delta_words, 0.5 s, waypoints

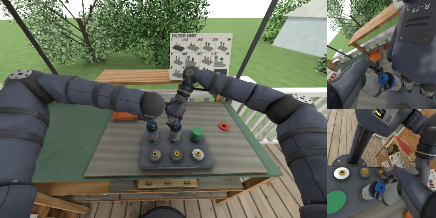R 61 389 334, 0 100 1, -62 1 -78, 25, tips 17 26 124, 25 66 125, 3 66 125, -10 42 56, -22 42 51. L -56 388 332, 1 100 -1, 40 -1 -92, 26, tips 16 -26 124, 23 -68 125, 7 -66 125, -10 -43 56, -22 -42 51. Base. Head 3 42. Camera 1408, 0 67 74, 100 0 0

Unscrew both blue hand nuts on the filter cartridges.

R left 1 up 1 away 1 tipnear 1 ccw 9 close 14t497536485i496480493m503481491r500500500l501499501 L away 1 ccw 10 tipleft 1 close 15t504460483i498522492m499518492r500500500l500500500 B500500500
